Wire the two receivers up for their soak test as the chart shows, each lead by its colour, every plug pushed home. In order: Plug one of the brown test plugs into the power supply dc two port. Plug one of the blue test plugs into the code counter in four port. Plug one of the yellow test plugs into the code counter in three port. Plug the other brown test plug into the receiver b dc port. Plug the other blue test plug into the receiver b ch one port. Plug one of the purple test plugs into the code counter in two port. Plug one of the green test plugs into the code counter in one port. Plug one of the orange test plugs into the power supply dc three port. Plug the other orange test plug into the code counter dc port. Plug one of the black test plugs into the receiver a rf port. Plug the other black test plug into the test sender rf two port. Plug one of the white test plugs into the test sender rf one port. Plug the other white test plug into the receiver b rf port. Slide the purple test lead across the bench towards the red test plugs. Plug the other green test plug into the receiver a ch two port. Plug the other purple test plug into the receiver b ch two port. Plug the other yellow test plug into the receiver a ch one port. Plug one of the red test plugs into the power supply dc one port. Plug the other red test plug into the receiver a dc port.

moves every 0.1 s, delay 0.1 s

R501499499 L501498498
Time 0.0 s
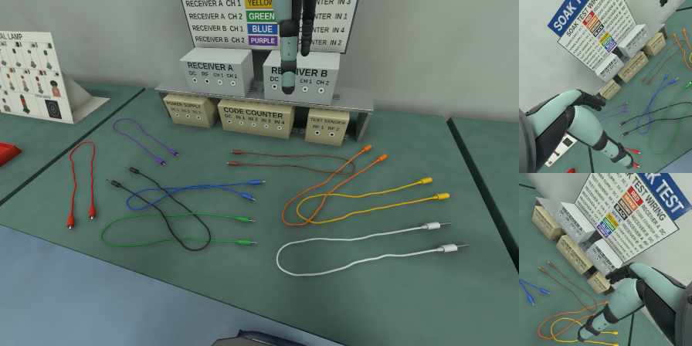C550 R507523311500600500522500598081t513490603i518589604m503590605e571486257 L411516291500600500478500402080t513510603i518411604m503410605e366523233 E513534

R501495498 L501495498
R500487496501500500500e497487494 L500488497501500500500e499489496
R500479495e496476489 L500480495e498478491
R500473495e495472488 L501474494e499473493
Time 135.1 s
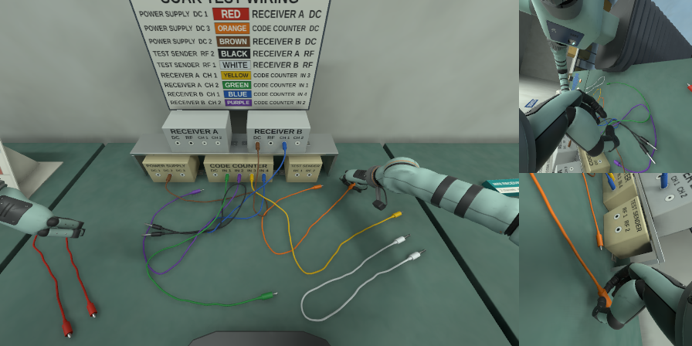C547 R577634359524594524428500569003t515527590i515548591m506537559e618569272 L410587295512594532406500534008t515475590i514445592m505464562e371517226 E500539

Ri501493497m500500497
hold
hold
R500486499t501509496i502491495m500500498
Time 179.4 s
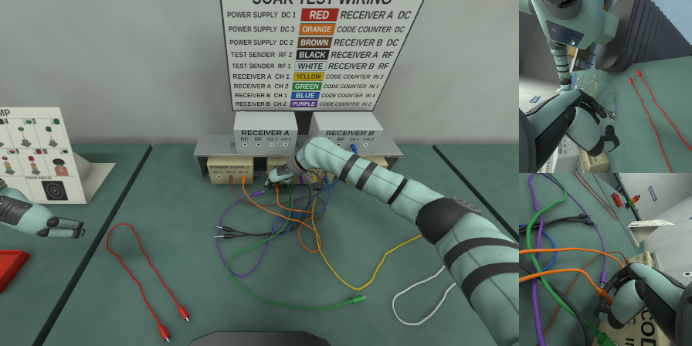C547 R512629353500599517400500500002t514529590i515547592m505538553e584580294 L410588295512594532406500534008t515475590i514445592m505464562e372517226 E500539

hold
hold
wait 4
R502498501498501500500
R502497504495503500500
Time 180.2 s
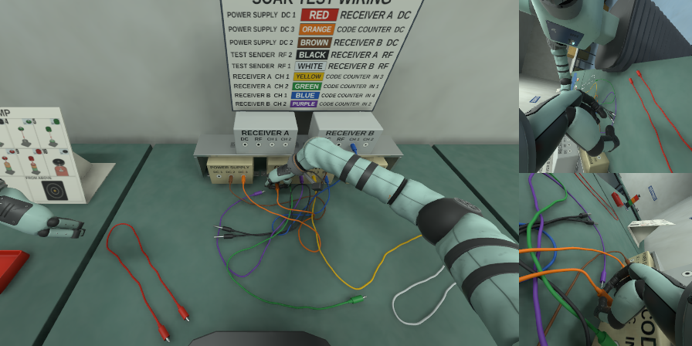C547 R513629353500598518400500500002t514529590i515547592m505538553e584580294 L410588295512594532406501534008t515475590i514445592m505464562e372517226 E500539

R501497505493504500500
R501498504493503500500
R501498505496502501500t505520489i505480484
R501498505498501501500
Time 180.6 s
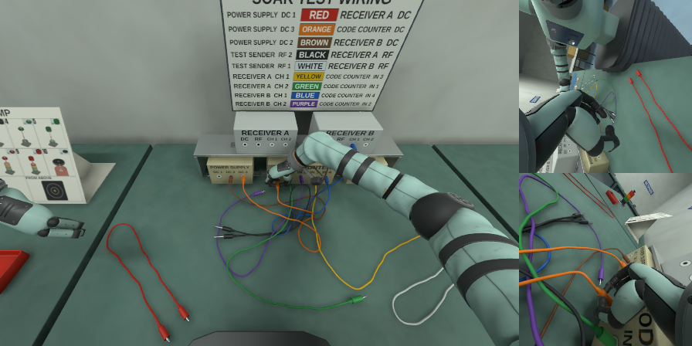C547 R513629355501600508400500505002t514529590i515547592m505538553e581579296 L410588295512594532406500534008t515475590i514445592m505464562e372517226 E500539

R501498505499501500500
R501498505
R501498503502501500500
R501498502503502500500
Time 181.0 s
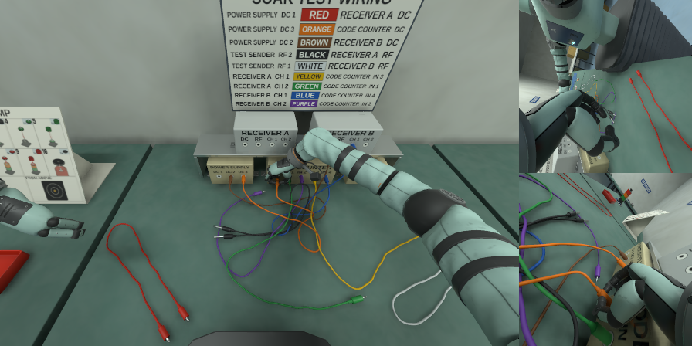C547 R513629358500600506400500506002t515528591i515547592m505538553e578578297 L410588295512594532406500534008t515475590i514445592m505464562e372517226 E500539

R501499501503502500500
R501499501
R501498500501501500500
R501498500
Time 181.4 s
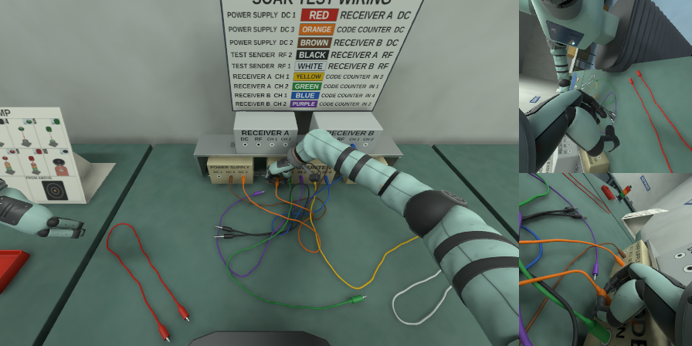C547 R513629359501600509400500508002t517528591i515547592m505538553e579578297 L410588295512594532406500534008t515475590i514445592m505464562e372517226 E500539

hold
hold
hold
hold
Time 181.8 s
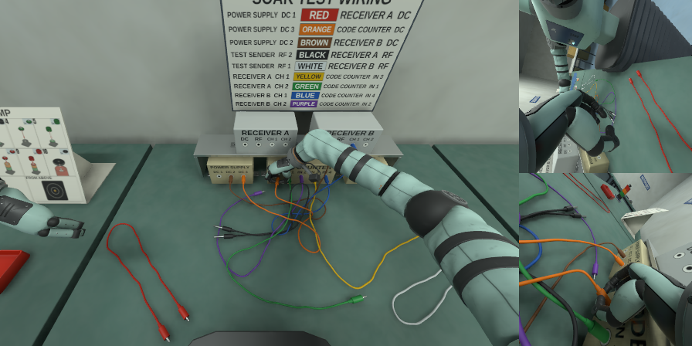C547 R513628359501600510400500509002t517528591i515547592m505538553e579578297 L410588295512594532406501534008t515475590i514445592m505464562e372517226 E500539

hold
Rt501520488
R501499499
R501499496
R501499492
R501498489
R501498487
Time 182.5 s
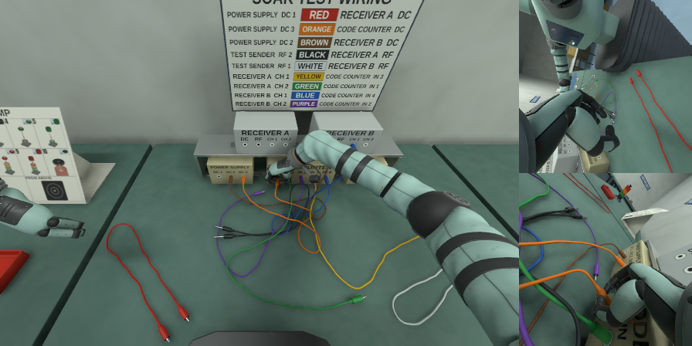C547 R513629357501600510400500509002t517528591i515547592m505538553e580579296 L410588295512594532406501534008t515475590i514445592m505464562e372517226 E500539

R501498491
R501498496
hold
R501499499t500520488
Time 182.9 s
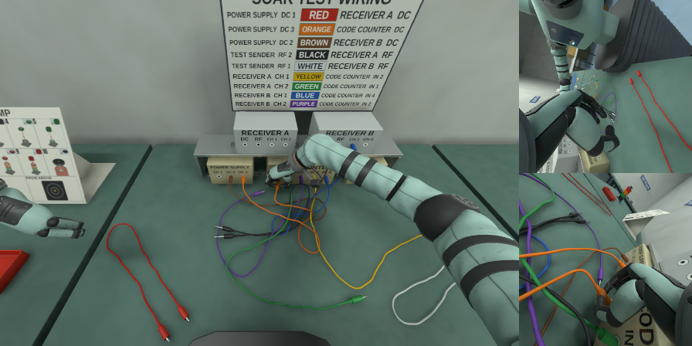C547 R513628354501600510400500509002t517528591i515547592m505538553e583579295 L410588295512594532406500534008t515475590i514445592m505464562e371517226 E500539

hold
hold
R501498500500496500500
R500499501501492500500
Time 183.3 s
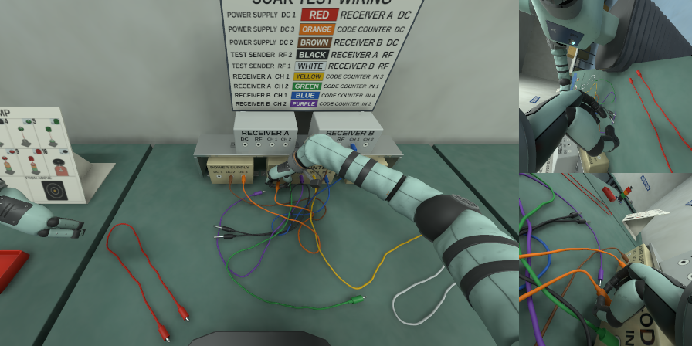C547 R513629354501600510400500509002t517528591i515547592m505538553e583579295 L410588295512594532406501534008t515475590i514445592m505464562e372517226 E500539

R499499501501490500500
R500498501501490500500
R501498501502490500500
R501499502502491500500
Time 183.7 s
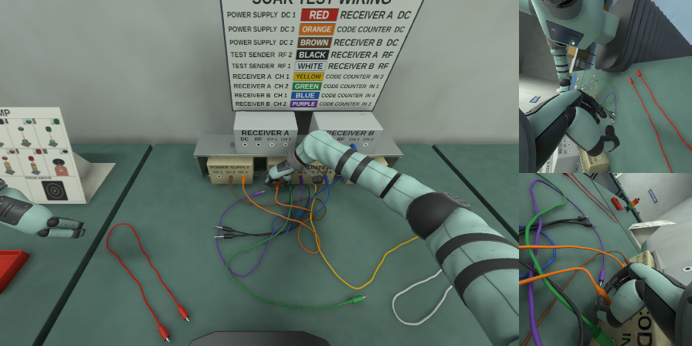C547 R512629355499599511400500495002t517528591i515547592m505538553e580579296 L410588295512594532406501534008t515475590i514445592m505464562e372517226 E500539

R500499503501493500500
R500499504500496500500
R501499505502499500500
R501499504504500500500
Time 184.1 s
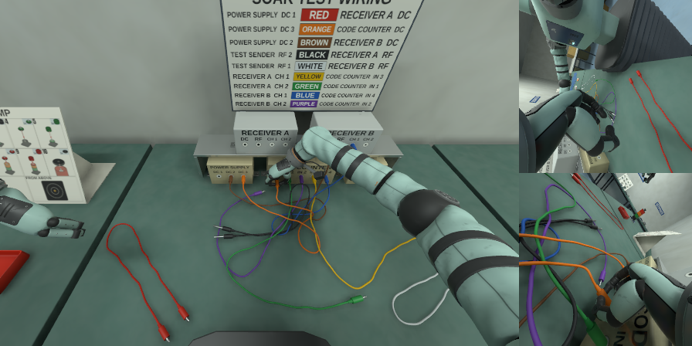C547 R512629357498599512401500484002t517528591i515547592m505538553e576579297 L410588295512594532406500534008t515475590i514445592m505464562e372517226 E500539

R502499503503501500500
R502498503501502500500
R501498502501502501500
R501497501501502501500
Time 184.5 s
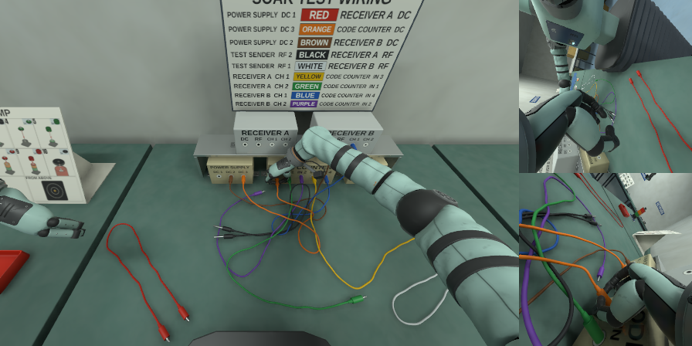C547 R512629359498599515401501485002t516528591i515547592m505538553e575579298 L410588295512594532406500534008t515475590i514445592m505464562e372517226 E500539

hold
R501498501t499520488i505480483
hold
hold
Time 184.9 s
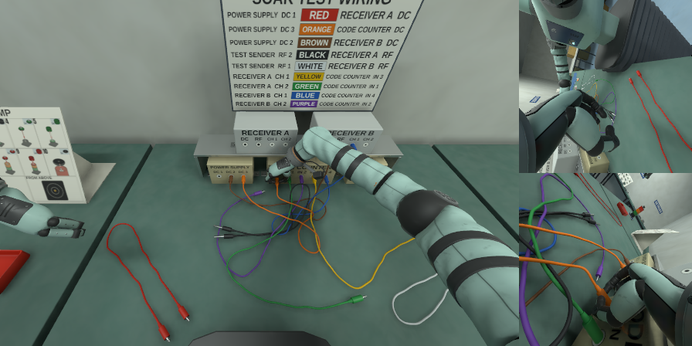C547 R512629359498599516401500487002t516528591i515547592m505538553e576579298 L410588295512594532406501534008t515475590i514445592m505464562e372517226 E500539

R502497502502498500500
R502497503503496500500
R502497504504497501500
R502496505505497501500
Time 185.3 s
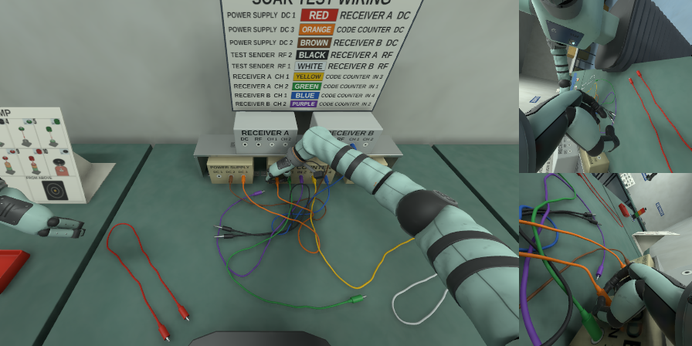C547 R513629360498598518401500485002t516528591i516547592m505538553e575579298 L410588295512594532406500534008t515475590i514445592m505464562e371517226 E500539

R502497506505497501500
R502498506504497501500
R502498506503497501500
R502498506502498501500
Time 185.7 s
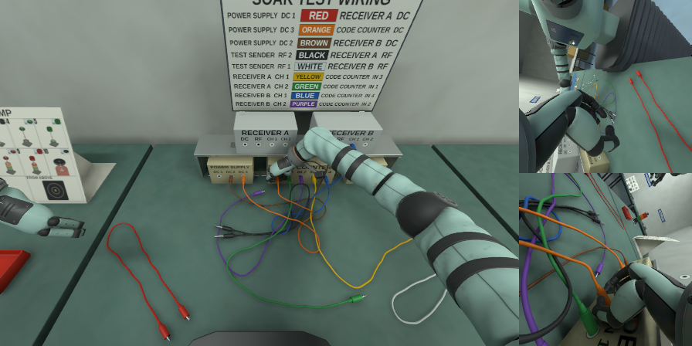C547 R513629362495597524402500479002t516528591i516547592m505538553e576580298 L410588296512594532406500534008t515475590i514445592m505464562e371517227 E500539

R502498507501499500500t501520486i505481485
R502498508
hold
hold
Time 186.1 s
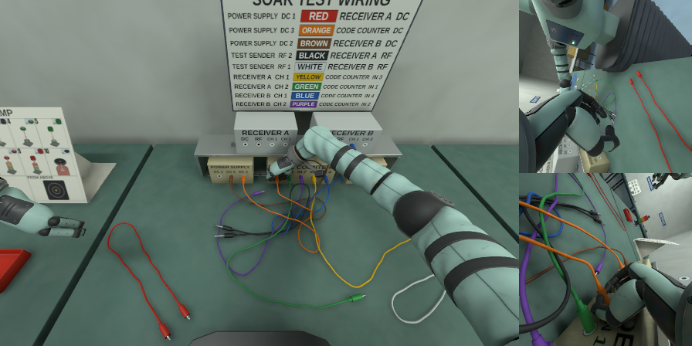C547 R513628363494596526403500477001t520529590i515547592m505538553e574580299 L410588296512594532406500534008t515475590i514445592m505464562e372518228 E500539

hold
hold
hold
R503498503t498510495i502489494
R502498500t500499500i500499500
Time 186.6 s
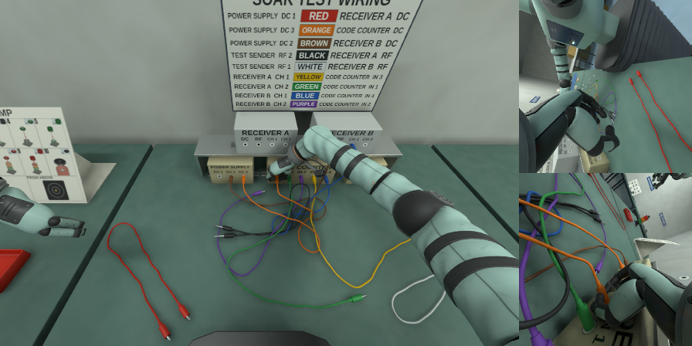C547 R513628363494596526403501477001t521530590i515548592m505538553e574580299 L410588296512594532406500534008t515475590i514445592m505464562e372518228 E500539

R499494493i499500500
R495488486t499498500i498501500
R489475482t500499499i499502499
R485464481500499501500t500499499i500503500
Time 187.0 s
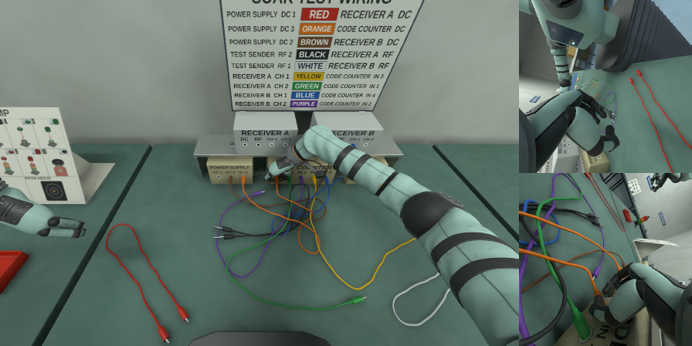C547 R511625358494596526403501477004t520526591i515548592m505538553e577579296 L410588295512594532406501534008t515475590i514445592m505464562e371517226 E500539

R484468481500495501500t498493501i499509500m500499504
R484477481501490500500t495488501i498514500m500498506
R482487477501487501500t494484501i498517499m500498506
R479494472501485501500t495488502i498515501m500500506
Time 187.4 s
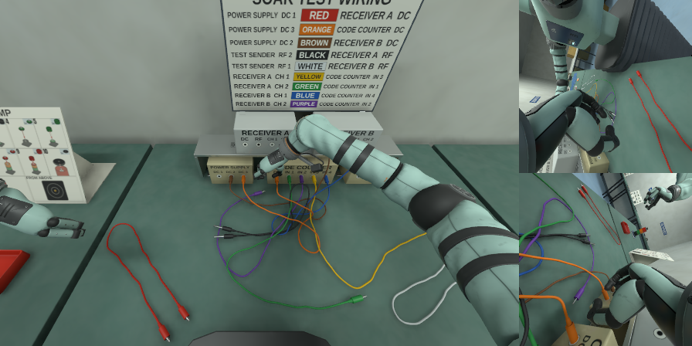C547 R503613351491596527406501467017t518519591i514559592m505537557e580575298 L410588295512594532406501534008t515475590i514445592m505464562e372517226 E500539

R477499469501483501500t496491501m500500504
R475502468501483501500
R474505468501483501500m500500502
R474506469501483502500
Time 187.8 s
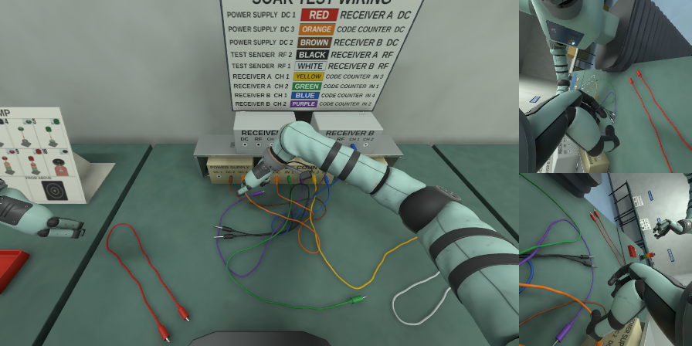C547 R493613339484595526415501447033t513508592i512571593m505536561e576577298 L410588295512594532406500534008t515475590i514445592m505464562e372517226 E500539

R473506471501483502500
R473507474501483501500
R477510478501485501500
R482512482501488502500
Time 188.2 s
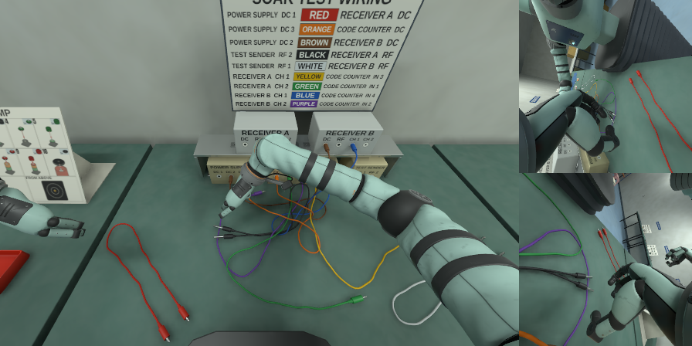C547 R481617326476594523432500427034t513507592i512571593m505536563e567580298 L410588295512594532406500534008t515475590i514445592m505464562e372517226 E500539

R490515489501492501500
R497516495500496500500
R500511498
R500504499
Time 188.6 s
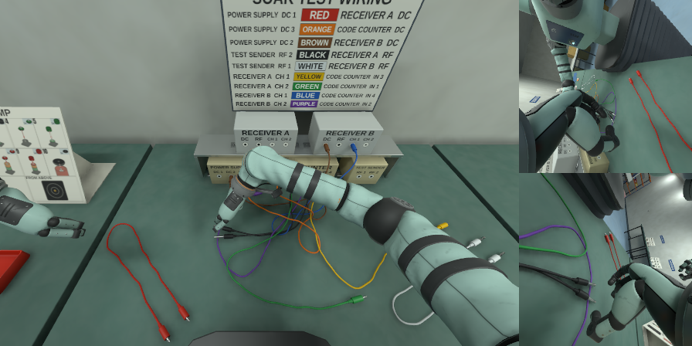C547 R475625321472594519442500418034t513507592i512571593m505536563e561584297 L410588295512594532406500534008t515475590i514445592m505464562e372517226 E500539

hold
hold
hold
R503500498500505501500
R504503498500510501500e511503498
